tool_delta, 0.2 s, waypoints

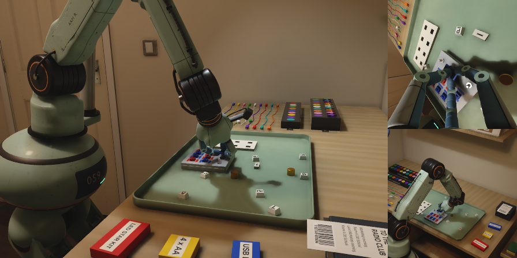R 67 301 850, 23 76 60, -28 65 -71, 11, tips 0 -11 145, 14 5 147, -14 5 147. Base. Camera 352, -1 27 96, 100 4 0

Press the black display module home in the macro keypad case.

R500502501500500500489t500500500i494499498m506499498 B500500500
